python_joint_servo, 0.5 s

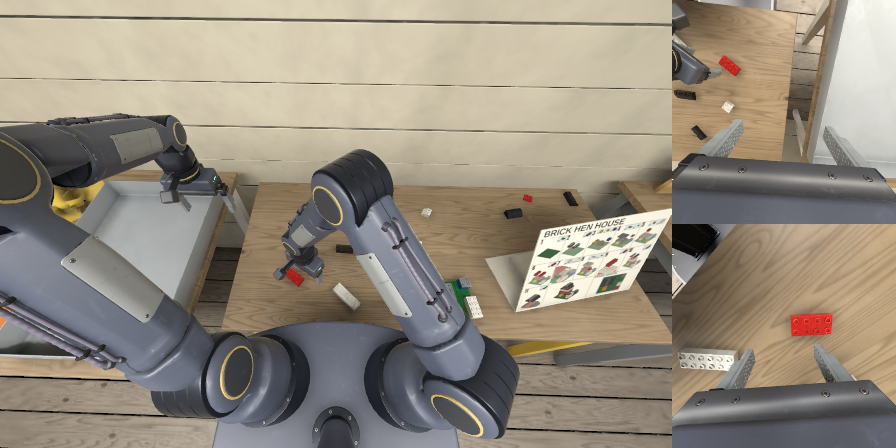R joints -48 72 -10 96 -12 27 89, 360 102 64, 0 -1 -100, 57 82 -1, 81. L joints 1 18 -14 98 -17 60 -6, 437 345 307, 0 0 -100, 0 100 0, 110. Torso joints 574. Base. Camera 43 4 835, 55 1 -83, 2 -100 0
right.servo_j([-0.833, 1.253, -0.169, 1.671, -0.202, 0.479, 1.557])
right.gripper.move(0.081)
left.servo_j([0.017, 0.319, -0.251, 1.709, -0.302, 1.053, -0.111])
left.gripper.move(0.110)
torso.move(0.574)
base.move(0.000, 0.000, 0.000)

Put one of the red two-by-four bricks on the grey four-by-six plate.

right.servo_j([-0.886, 1.340, -0.150, 1.493, -0.156, 0.578, 1.607])
left.servo_j([0.016, 0.319, -0.251, 1.709, -0.302, 1.054, -0.110])
